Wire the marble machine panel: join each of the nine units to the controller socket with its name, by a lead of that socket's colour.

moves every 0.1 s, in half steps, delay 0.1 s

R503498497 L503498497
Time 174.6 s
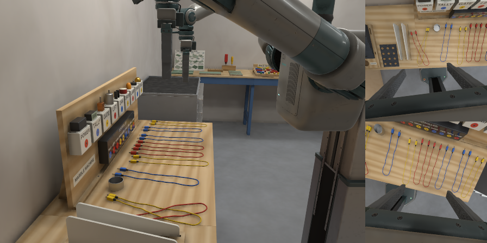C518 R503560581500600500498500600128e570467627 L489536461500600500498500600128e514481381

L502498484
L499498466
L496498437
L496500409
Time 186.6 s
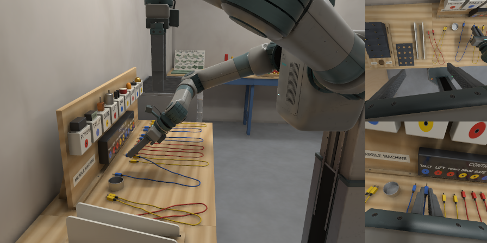C518 R448626522430571509513500599012e515566596 L486536423500600500498500600128e528490353

R495512498
R496512500
R500504500
hold
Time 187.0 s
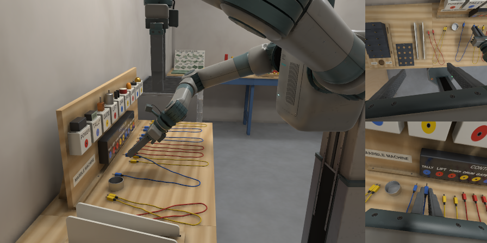C518 R447627521430571506509500600012e515565598 L486536423500600500498500600128e528490353

hold
hold
R480498499
R458498498
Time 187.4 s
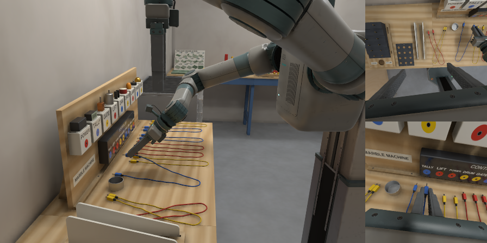C518 R447627521430571506509500600012e515565598 L486536423500600500498500600128e528490353

R441496498
R437496499
R442498502e484488483
R450498503
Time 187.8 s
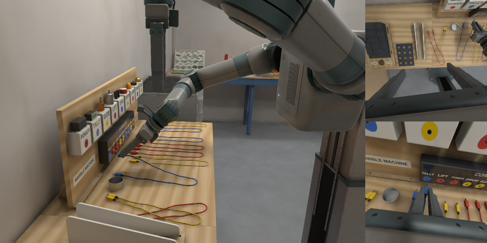C518 R438627521430571507509500600012e514565596 L486536423500600500498500600128e528490353

R457498505
R463498504
R472498505
R480498504501500502500
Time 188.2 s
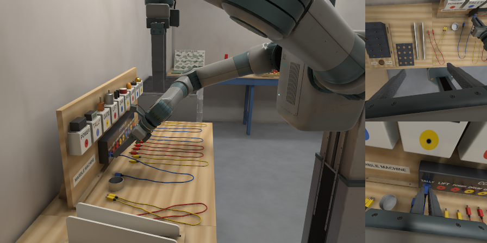C518 R432627521430571506509500600012e512563594 L487535423500600500498500600128e528490353

R484500504
hold
hold
R499498503
R507498501
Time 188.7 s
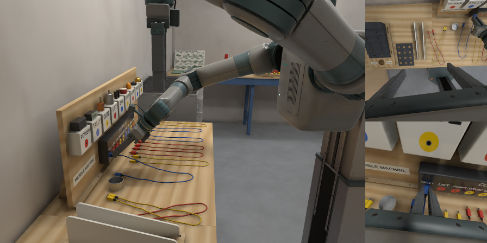C518 R431627521430572506509500600012e512563593 L487535423500600500498500600128e528490353

hold
hold
R507496501
hold
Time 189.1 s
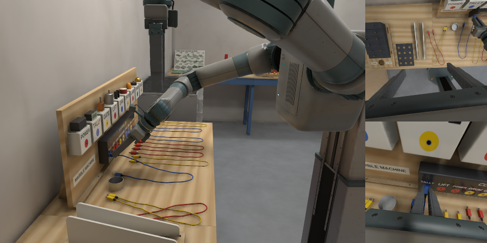C518 R431627521430571506509500600012e512563594 L486536423500600500498500600128e528490353

hold
hold
R503496501
hold
hold
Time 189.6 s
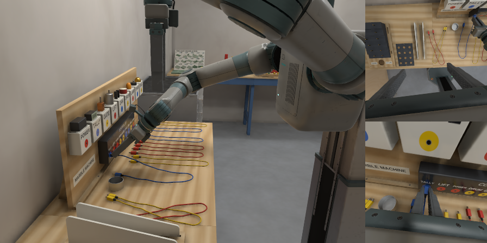C518 R431627521430571506509500600012e512563594 L486536423500600500498500600128e529490353

hold
R504498500500500500512
hold
hold
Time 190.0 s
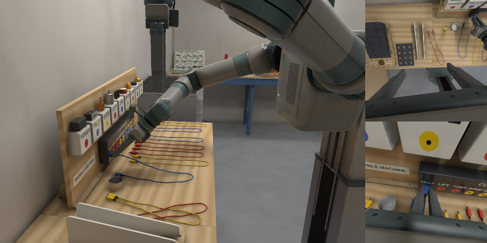C518 R431627521430571506509500600024e512563594 L486536423500600500498500600128e529490353

R503498501
R509492501
R527478498
R550460486501502502500
R577450467501506502500
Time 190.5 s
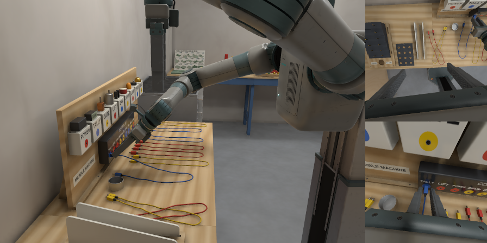C518 R433627521430571506509500600024e512563594 L486536423500600500498500600128e528490353

R585458448501510502500e481506463
R574486438500516500500
R546524443500518500500
R505566464500518500500
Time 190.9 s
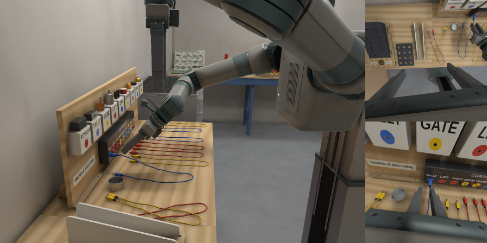C518 R444620515429570509513500599024e511564591 L486535423500600500498500600128e528490353

R476586484e499546449
R468584500500508500500e504536466
R474564504
R488538503
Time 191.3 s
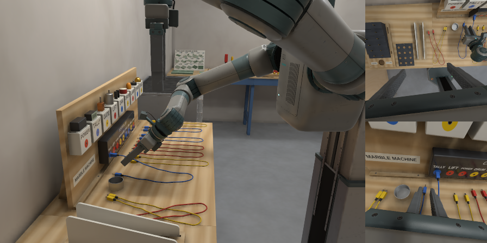C518 R443632510431570515521500598024e509571582 L486536423500600500498500600128e528490353

hold
hold
hold
hold
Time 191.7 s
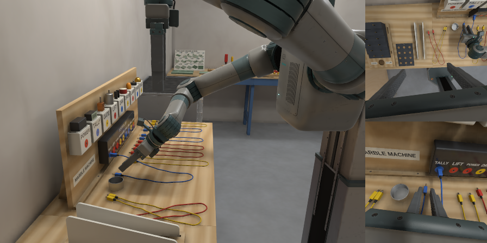C518 R441637510431570515522500598024e510573581 L486536423500600500498500600128e528490353

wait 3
R501496502
hold
hold
R501498502
hold
hold
R494510502
R486520503
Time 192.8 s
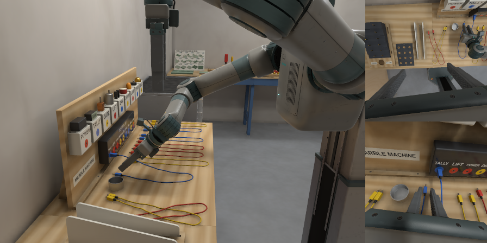C518 R441637511431570515522500598024e510573581 L486536423500600500498500600128e528490353

R482530503
R480534504
R486534503
R491530504
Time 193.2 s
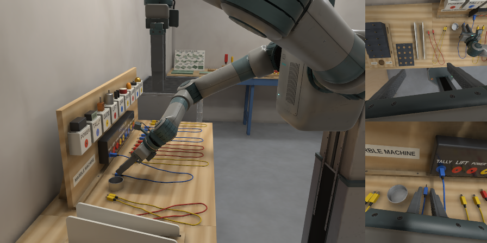C518 R438641511431570516522500598024e510575580 L486536423500600500498500600128e528490353

R496520501
hold
hold
hold
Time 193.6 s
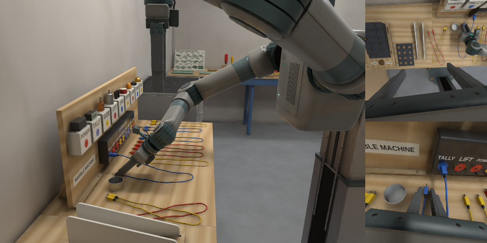C518 R437644511431570516522500598024e511577579 L486536423500600500498500600128e528490353

R501500502500500500476
hold
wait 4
R511480500e493488503
R523458499e491478510
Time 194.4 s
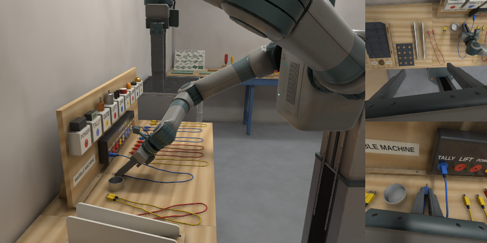C518 R437644511431570516522500598012e511577579 L486536423500600500498500600128e528490353

R540424497500498500500
R552400496500496500500
R560384493500494500500e489454526
R558376489500492500500e485448521
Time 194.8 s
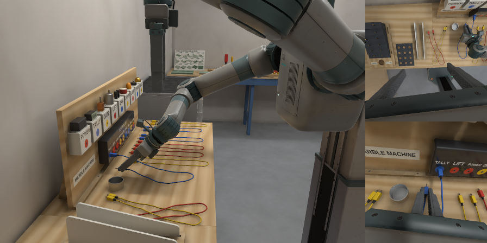C518 R442636511431570515521500598012e510573582 L486536423500600500498500600128e528490353

R549374476502490499500e476442505
R534372462502490499500e470442489
R519376445502490499500e462442466
R505378433500490500500e458440450
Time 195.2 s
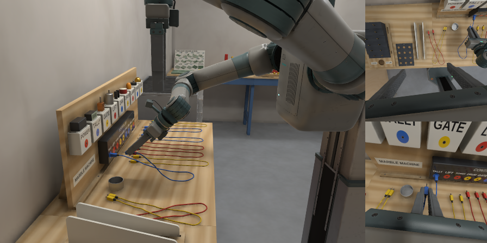C518 R450616508430570511516500599012e507564584 L486536423500600500498500600128e528490353

R492386428500490500500e459440446
R484396429500492500500e462442442
R473424448500494500500
R466452469500496500500
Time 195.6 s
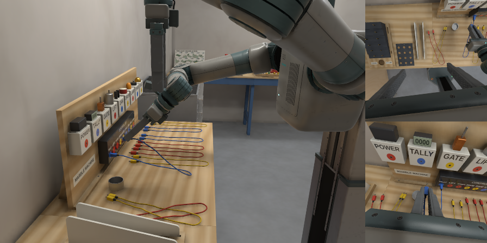C518 R449598497430571508510500599012e501555576 L486536423500600500498500600128e528490353

R471478488
hold
hold
R501498502
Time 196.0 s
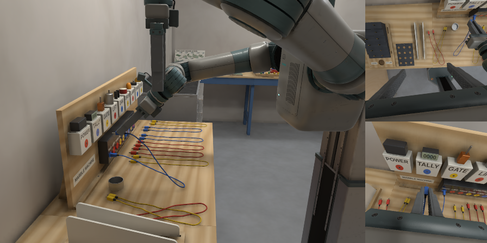C518 R444592493430571507509499600012e499551572 L486536423500600500498500600128e528490353

hold
hold
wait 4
R486500502
R468500500
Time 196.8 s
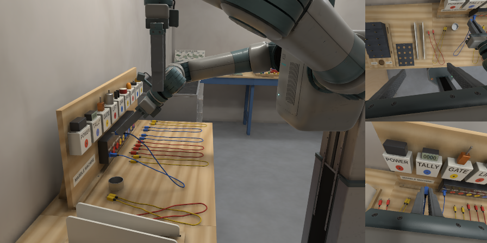C518 R444592493430571506509500600012e499551573 L486536423500600500498500600128e529490353

R451500501
R444498501
R447498502
R454498503
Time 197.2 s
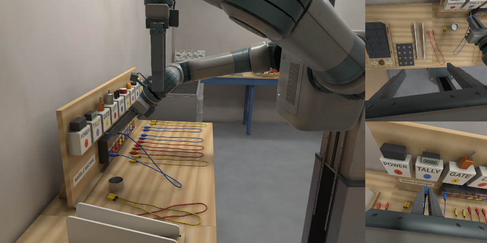C518 R438593492430571507509499600012e498551572 L486536423500600500498500600128e528490353

R461498505e497492497
R464498506e497492497
R466498507e497492497
R455498507
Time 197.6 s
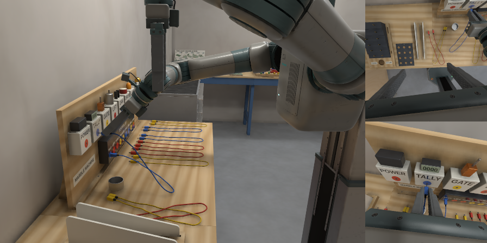C518 R432593493431572506509499600012e498549571 L487535423500600500498500600128e528490353

hold
R456500509
hold
hold
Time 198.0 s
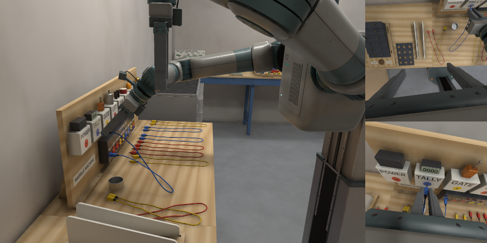C518 R430592493431573507509499600013e498548570 L487535423500600500498500600128e528490353

hold
hold
R497500503
R505500502
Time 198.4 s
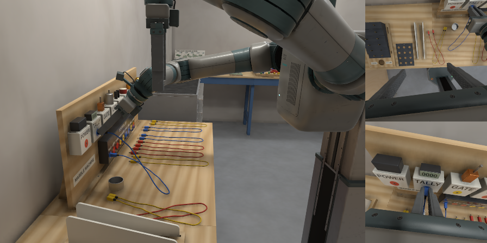C518 R428592493430571506509499600012e497549570 L486535423500600500498500600128e528490353

R507498501
hold
hold
hold
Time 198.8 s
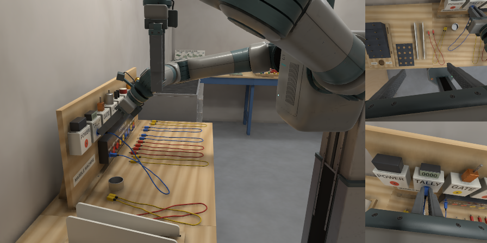C518 R428592493430571506508500600012e497549571 L486536423500600500498500600128e528490353

R507498501
hold
R503496501
hold
hold
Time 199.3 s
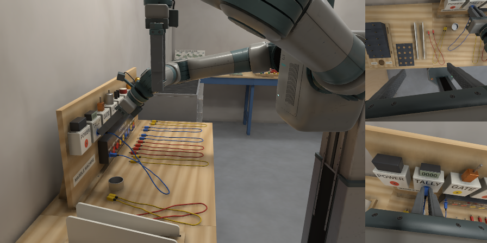C518 R428592493429571506508500600012e498549571 L486536423500600500498500600128e529490353

hold
R503498501
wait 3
R503498501500500500512
hold
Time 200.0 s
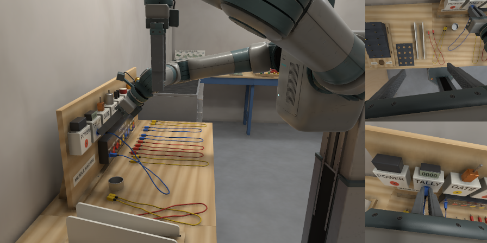C518 R428592493430571506509500600012e498549571 L486536423500600500498500600128e529490353

hold
hold
R505494502
R520484501
R540472499
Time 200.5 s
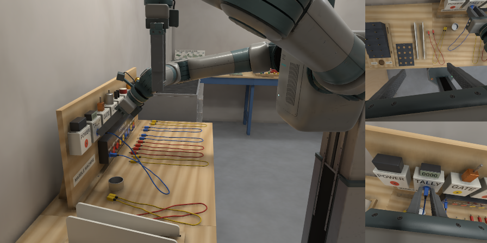C518 R428592493430571506509499600024e498549570 L486536423500600500498500600128e529490353

R568466496
R590466494
R608476491e500500500
R617488491e500508496
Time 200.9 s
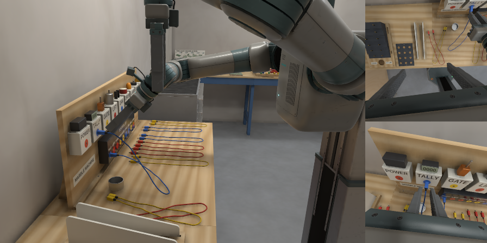C518 R438587492429571506508500600024e498548571 L486536423500600500498500600128e529490353

R617496491e499508492
R609500493e495494487
R589500492e490474487
R567500495e489464489
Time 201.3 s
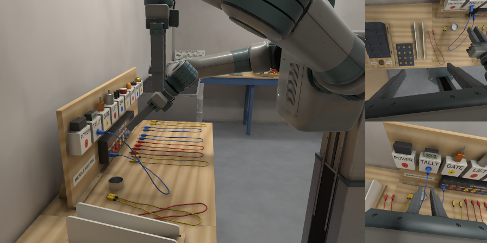C518 R456587490429570506508500600024e498549571 L486536423500600500498500600128e529490353

R540500499e493470492
R522498500
hold
hold
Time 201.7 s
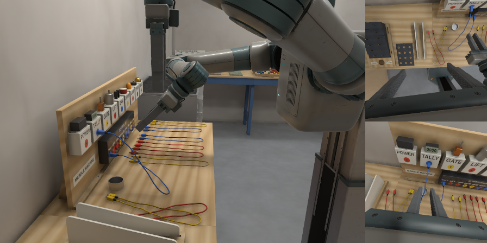C518 R462587490429571506509500600024e496544569 L486536423500600500498500600128e528490353

hold
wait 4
B500499499
B497491496
R503498503 B491477490
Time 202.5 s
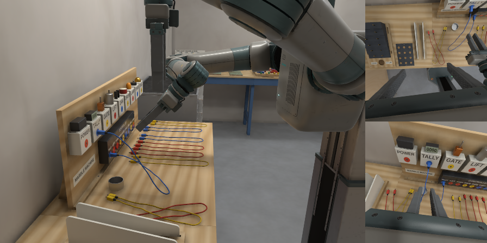C518 R462587490430571507509499600024e496544569 L486536423500600500498500600128e528490353

R506498509498500501500 B485462484
B480452480
B478446477
B478446477
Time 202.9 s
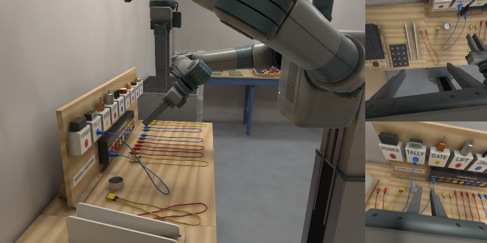C518 R468587509430571509513499599024e505544588 L489536441500600500502500600128e528489370

R500498494 B481452479
B485463484
B491478490
hold
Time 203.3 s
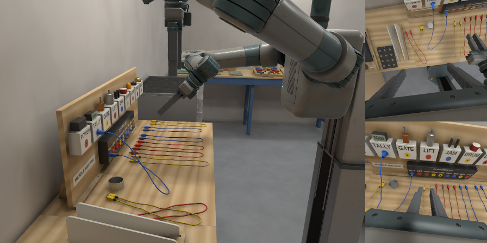C518 R478587539430571513518501598024e519544613 L495535471500600499508501600128e530490395

hold
hold
hold
hold
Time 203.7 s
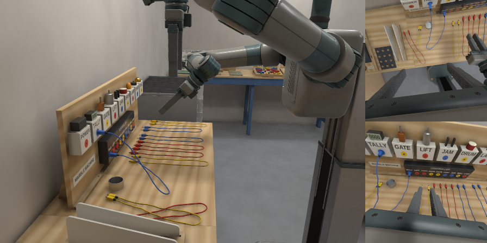C518 R478587540431571514519500598024e520544616 L494536471500600500508500600128e530490398

hold
hold
hold
hold
